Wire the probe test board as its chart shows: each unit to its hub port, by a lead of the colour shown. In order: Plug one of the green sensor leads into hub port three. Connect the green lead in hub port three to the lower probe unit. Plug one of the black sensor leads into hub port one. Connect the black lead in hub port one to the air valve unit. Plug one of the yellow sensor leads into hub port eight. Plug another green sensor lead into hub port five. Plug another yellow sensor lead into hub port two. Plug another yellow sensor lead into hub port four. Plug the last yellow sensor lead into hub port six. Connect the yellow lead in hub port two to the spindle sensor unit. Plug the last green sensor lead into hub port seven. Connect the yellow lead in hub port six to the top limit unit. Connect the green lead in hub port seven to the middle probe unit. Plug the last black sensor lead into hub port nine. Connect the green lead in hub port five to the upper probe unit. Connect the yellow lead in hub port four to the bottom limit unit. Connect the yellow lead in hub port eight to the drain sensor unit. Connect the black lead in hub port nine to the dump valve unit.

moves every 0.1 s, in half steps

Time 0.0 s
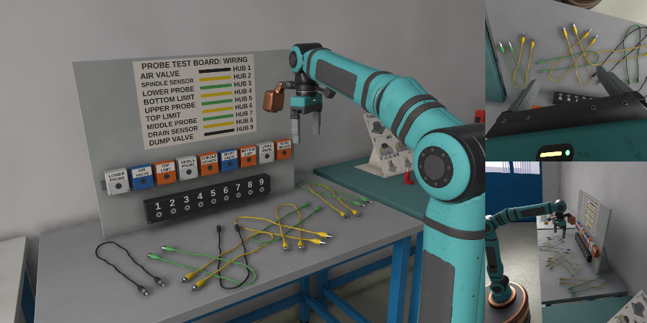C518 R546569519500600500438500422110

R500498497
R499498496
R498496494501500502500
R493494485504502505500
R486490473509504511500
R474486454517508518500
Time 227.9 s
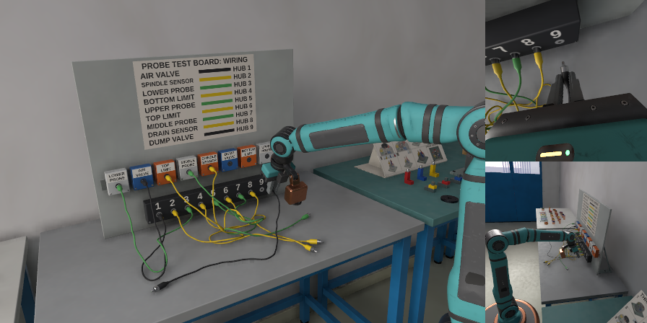C518 R520628560480589540589500545013

R492520523502498501500
R495510511
hold
hold
hold
hold
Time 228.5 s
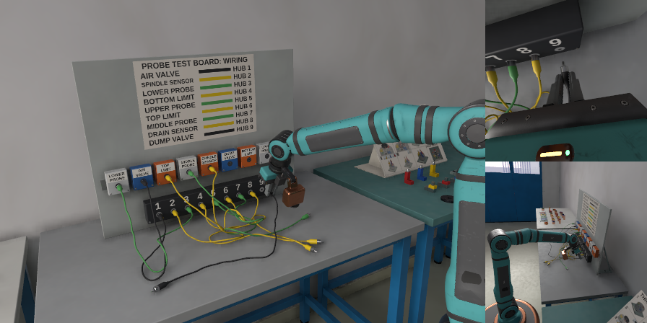C518 R519631563479589541589500546013

hold
R501498498
R499498497
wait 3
R498498504
R496500509500502500500
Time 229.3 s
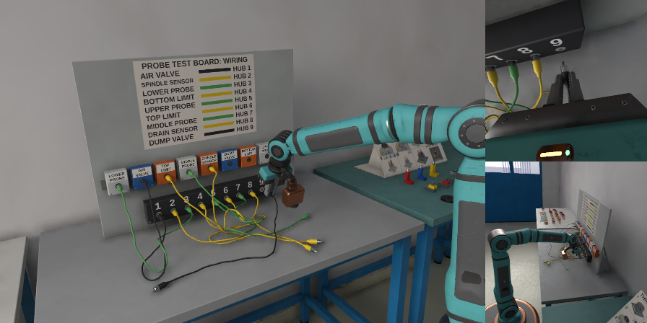C518 R518631563479589541589500546013

R491500518
R487498523
R486498525
R488496521
R491496520
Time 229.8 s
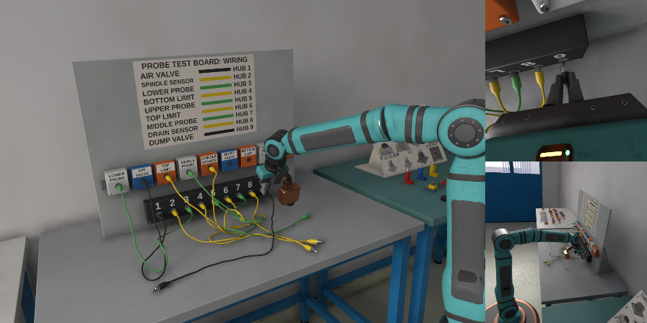C518 R515631568480589541589500545013

R491496520
R492498518
R492498516
R494498513
hold
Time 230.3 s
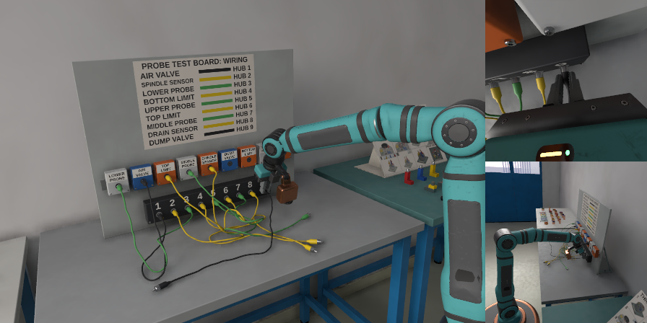C518 R515631570480589540589500545013

hold
R499498502
R502496496
hold
R502496496
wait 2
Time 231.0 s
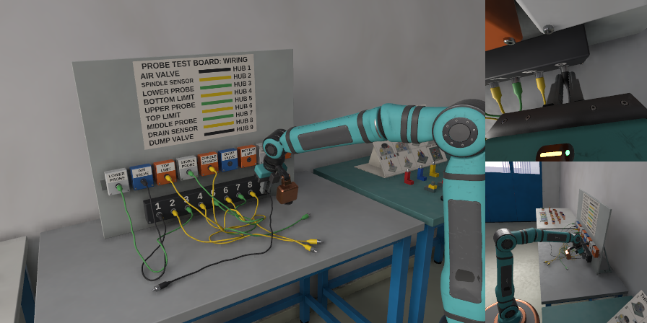C518 R515631570480589541589500545013

R501496498500500500520
R500496500
hold
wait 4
R504498497
R504496495
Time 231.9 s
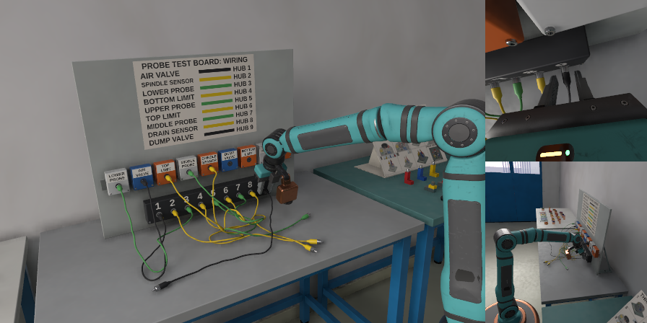C518 R514631570480589541589500545033

R507492490
R510484483
R517472468
R524460454500504500500
R533446443499512502500
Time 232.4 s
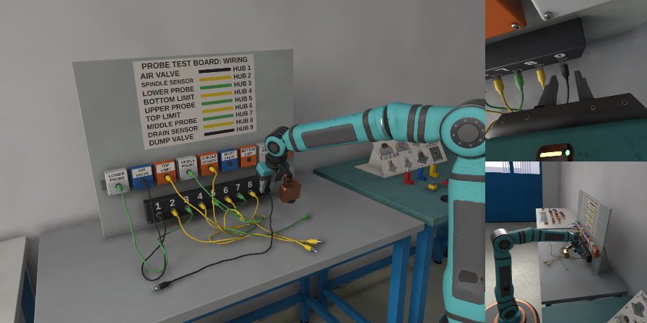C518 R516629567480589541589500545033

R539432434498522499500
R544418430498536499500
R545406430496548499500
R549400430496560499500
R548404434494566498500
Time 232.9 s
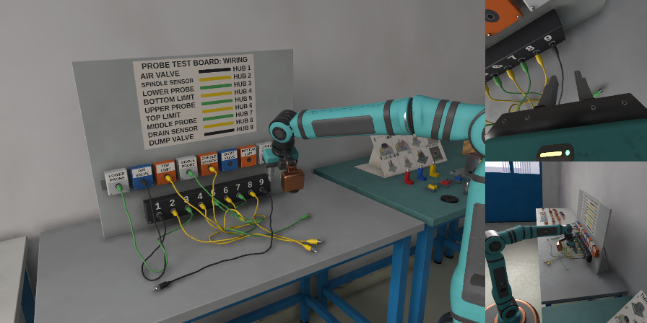C518 R525613553489590543597500524033

R547428437494572499500
R546462441494576500500
R542512447494578500500
R539556452496578501500
R534590456494578502500
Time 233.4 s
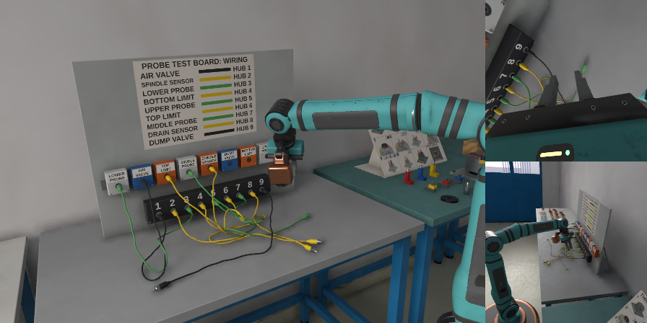C518 R534604540511591539596501472033

R531604458496574501500
R526596464496562502500
R523578470497548502500
R515550480497530503500
R509526489499518501500
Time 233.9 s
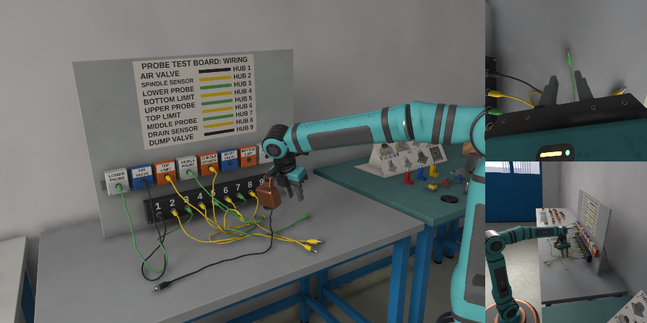C518 R540624533526593527571501430033

R506510494
R503502497
hold
hold
R507506504
R513518509
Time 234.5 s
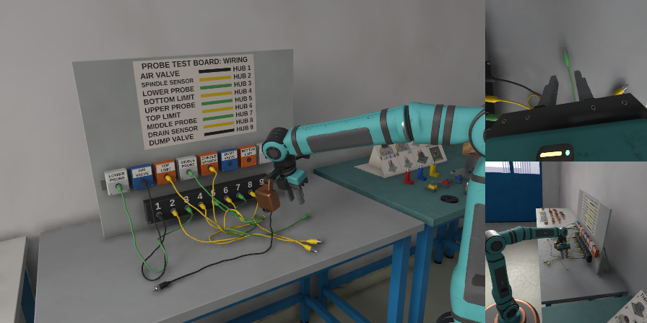C518 R540626532527593526569500428033

R525536517
R532552524500500500497
R538562526
R534564525
R525556517
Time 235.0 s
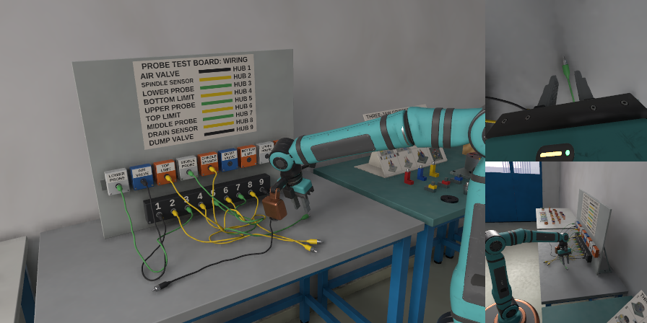C518 R546637537527593526569500427033

R516548509
R507534504
R504522501
hold
R501504499
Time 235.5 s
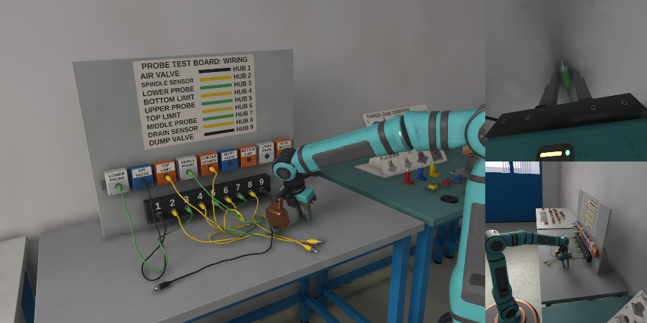C518 R548645538527593526569500428030

hold
R501498499500500500470
hold
hold
hold
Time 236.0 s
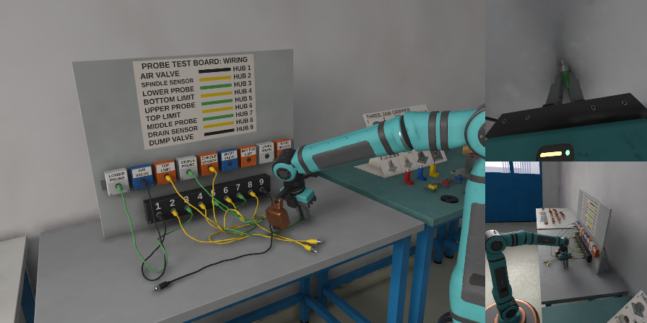C518 R548645538527593526569500428013

hold
hold
hold
R501492499
R500480500500498500500
R500466500500494500500
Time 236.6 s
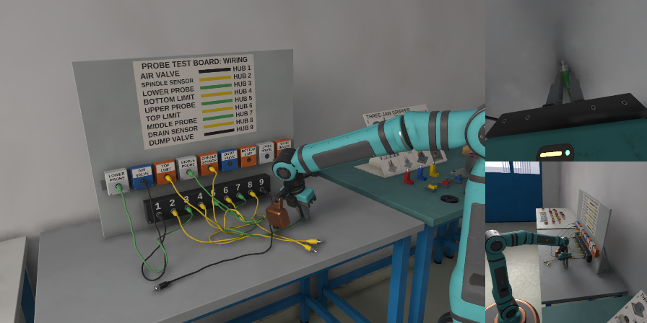C518 R548644538527593526569500428013

R497444506500486500500
R492422512500474500500
R485400519500458500500
R478386524500442500500
R475378529500432500500
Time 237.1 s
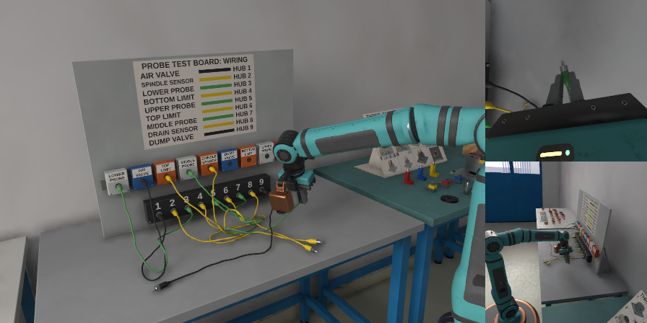C518 R545628541521593531583500445013

R471376532500426500500
R467380536500426500500
R465388541501426502500
R459408552502426501500
R455430559502426502500
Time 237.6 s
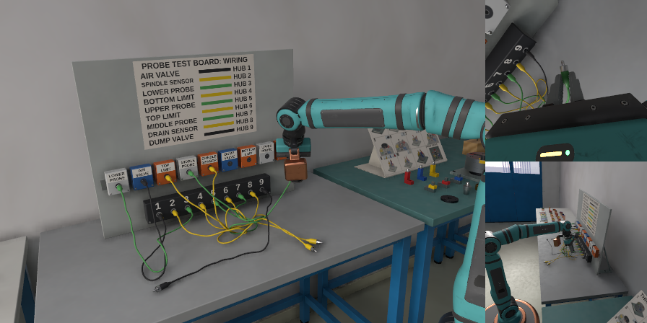C518 R538604549501593536600500496013

R450454565502428500500
R451474570502432500500
R453492568502444500500
R459502562502458500500
R470506551502476501500
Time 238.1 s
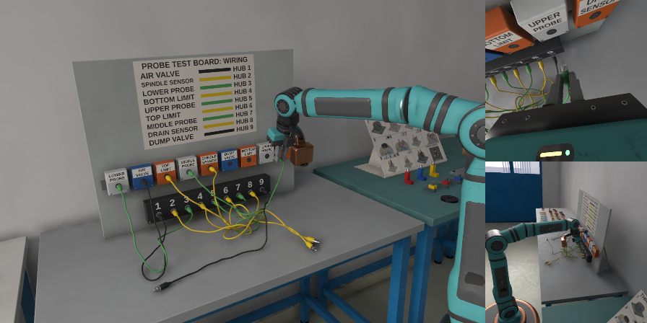C518 R528599563485593534591500541013

R478508537500488500500
R487506523
hold
hold
hold
R499498506
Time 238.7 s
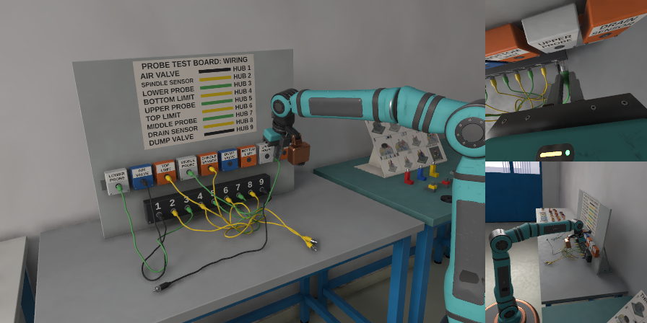C518 R525600568483593533589500545013

R494498513
R491498520
R488498525502500501500
R488496525
R490496522
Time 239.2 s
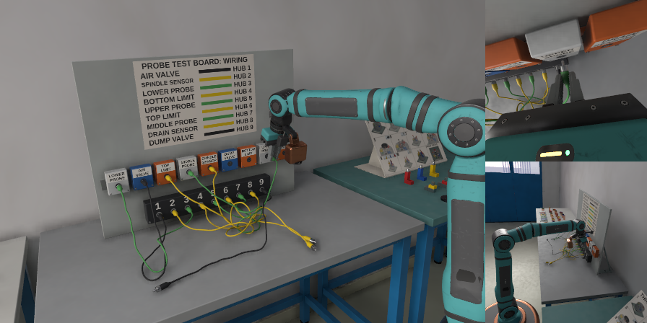C518 R523600573483593533589500545013

R492498516
R495498511
hold
R497498505
hold
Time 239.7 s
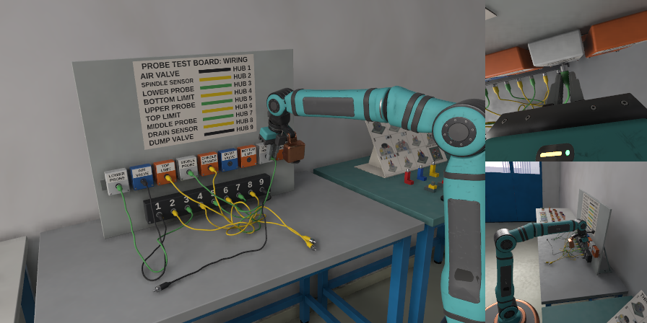C518 R522600575483593533589500545013

hold
R497498507
R495498511
R493498514
R492498516
R495498511
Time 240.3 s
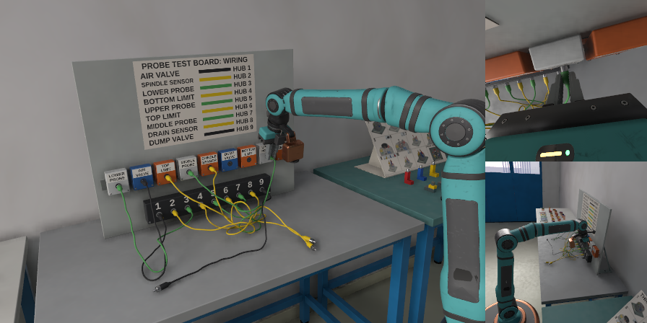C518 R521600576484593533589500545013

R495498511
hold
hold
hold
R498498504
R501498498
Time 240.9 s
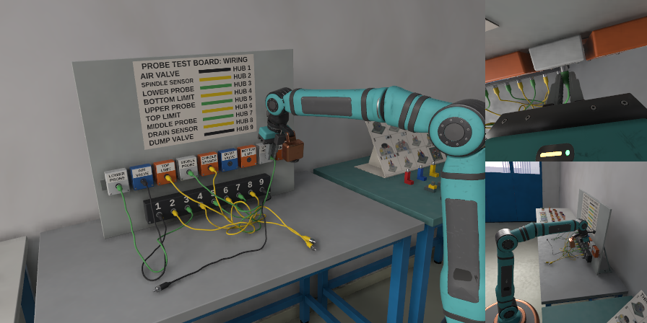C518 R521600576484593532589500545013

R502498496
hold
hold
R503498499500500500520
R500498500
